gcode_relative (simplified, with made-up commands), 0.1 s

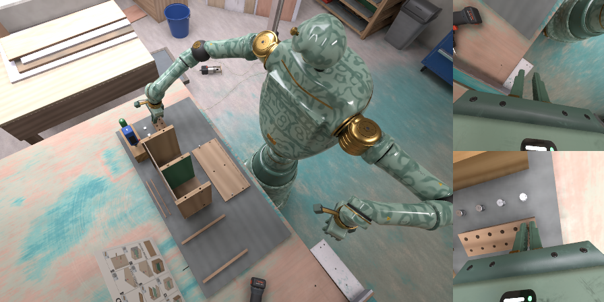R 519 -498 50, 26 0 -97, -1 -100 -1, 6. L 250 407 321, 0 0 -100, -91 -41 0, 18. Base. Camera 651 315 1183, -28 -35 -89, -83 56 4

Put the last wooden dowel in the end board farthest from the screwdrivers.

T1 G91 G1 X0.4 Y-0.6 Z6.7 A0.0 B0.0 C0.0 S0.2
